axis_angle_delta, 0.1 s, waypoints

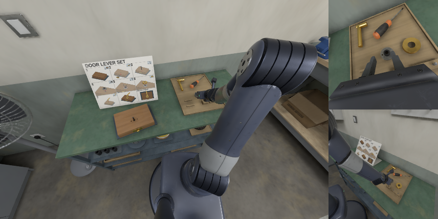R 564 -67 870, 71 17 -68, 22 -97 -1, 44. Camera 13 157 1443, 57 3 -82, 6 -100 0

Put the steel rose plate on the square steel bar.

position: 1.0 -0.6 -0.9; rotation: -0.28 0.83 0.48 2.4
